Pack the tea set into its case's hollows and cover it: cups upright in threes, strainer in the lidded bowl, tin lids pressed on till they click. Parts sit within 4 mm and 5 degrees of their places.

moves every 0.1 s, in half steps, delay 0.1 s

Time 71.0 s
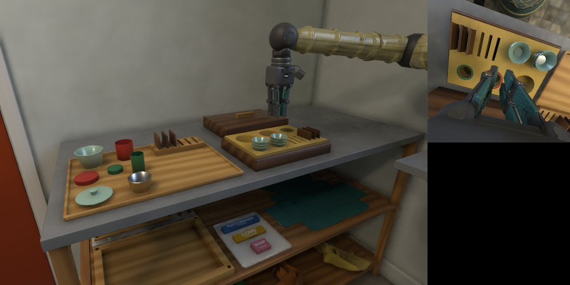C521 R553550459500600500410500456016e674503476

R384500501
R386502501
R386504501
R386506501
R386508503
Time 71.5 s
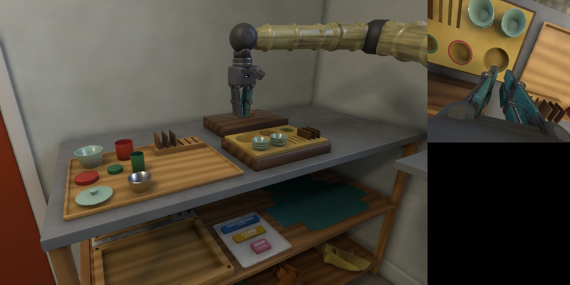C521 R523550460500600500410500456016e643492482

R386510503
R386510501e390488493
R386512501
R388516503
R388516503502498502500
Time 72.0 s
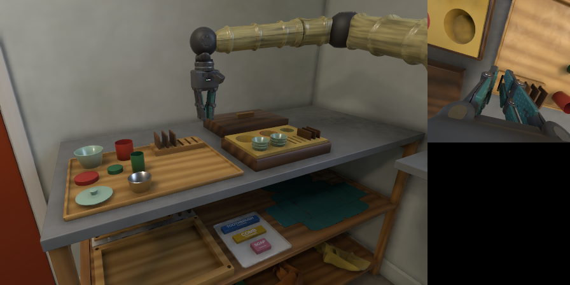C521 R492553460501600500410500456016e613486481

R392518501
R404522501
R422522501
R450520504
R474516502
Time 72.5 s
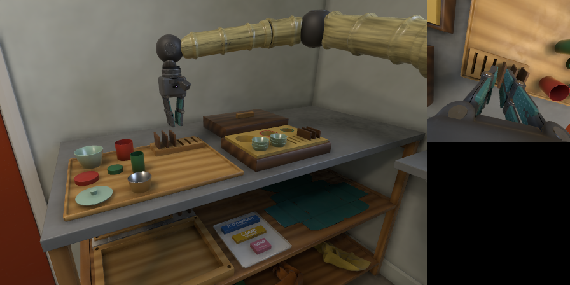C521 R467558460501600500411500455016e586485474

R492510502
hold
hold
hold
hold
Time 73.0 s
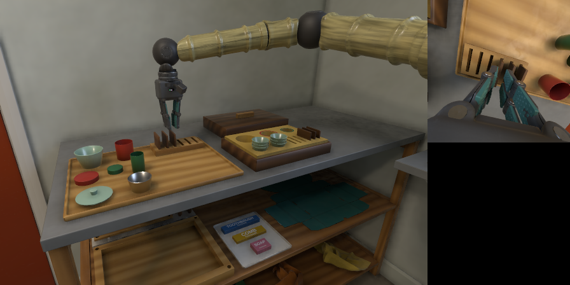C521 R465560461500600500411500455016e583486473

R500510500
R500520502
R500528502
R500528500
R500526498e500518502
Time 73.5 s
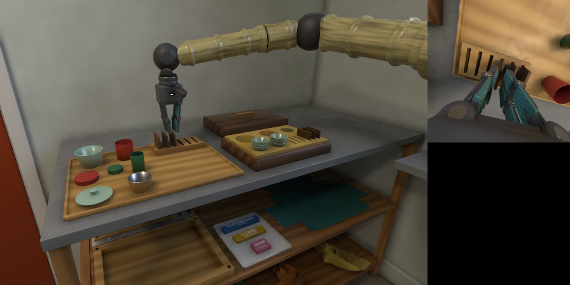C521 R465565461500600500411500455016e583488473

R500520498
R500512498
R500506498
hold
hold
